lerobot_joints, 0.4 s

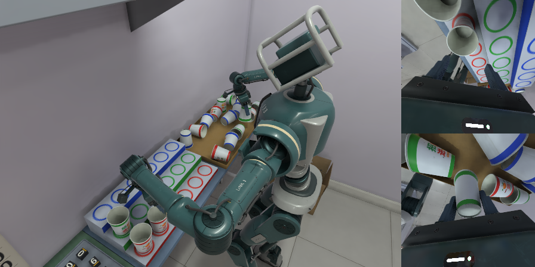R joints 76 70 -81 120 -89 107 11, 320 -330 973, -28 -17 -94, 64 -77 -6, 52. L joints 114 90 -115 105 -72 91 70, 341 419 1001, -12 -29 -95, 82 -57 7, 82. Torso joints 429. Base. Camera -64 815 1703, 41 -69 -60, -86 -51 -1
{"right_j1.pos": 75.8, "right_j2.pos": 69.7, "right_j3.pos": -80.6, "right_j4.pos": 120.4, "right_j5.pos": -89.4, "right_j6.pos": 107.3, "right_j7.pos": 11.1, "right_grip.pos": 47, "left_j1.pos": 114.0, "left_j2.pos": 89.7, "left_j3.pos": -115.2, "left_j4.pos": 104.8, "left_j5.pos": -71.7, "left_j6.pos": 91.2, "left_j7.pos": 69.7, "left_grip.pos": 74, "t1.pos": 428.9, "forward.pos": 0.0, "left.pos": 0.0, "turn_left.pos": 0.0}

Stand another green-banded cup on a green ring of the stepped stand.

{"right_j1.pos": 78.8, "right_j2.pos": 67.4, "right_j3.pos": -72.8, "right_j4.pos": 112.4, "right_j5.pos": -64.7, "right_j6.pos": 101.1, "right_j7.pos": 9.5, "right_grip.pos": 45, "left_j1.pos": 110.9, "left_j2.pos": 83.1, "left_j3.pos": -112.3, "left_j4.pos": 105.2, "left_j5.pos": -51.9, "left_j6.pos": 85.3, "left_j7.pos": 49.5, "left_grip.pos": 74, "t1.pos": 431.8, "forward.pos": 0.0, "left.pos": 0.0, "turn_left.pos": 0.0}
